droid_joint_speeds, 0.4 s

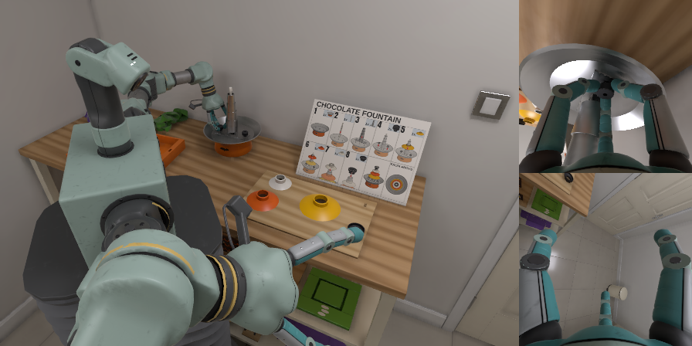R joints 95 116 -35 135 -88 92 -126, 258 -403 447, 80 19 -57, 46 -81 36, 142, tips 0 -82 147, 71 41 147, -71 41 147. L joints 29 85 -32 63 130 -96 -75, 371 679 93, 19 -18 -97, -20 96 -21, 20, tips 0 18 146, 14 -9 145, -17 -9 146. Torso joints 412. Camera 103 -636 820, 26 76 -59, 95 -32 0

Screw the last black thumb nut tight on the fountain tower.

[0.00, 0.00, 0.00, 0.00, 0.00, 0.00, 0.00, 0.00, 0.000, 0.000, 0.000, 0.000, 0.000, 0.000, 0.000, 0.000, 0.000, 0.04, 0.01, -0.06, 0.01, 0.01, 0.01, -0.01, 0.96, 0.000, 0.000, 0.002, 0.002, 0.000, 0.001, 0.002, 0.001, 0.000, 0.000]
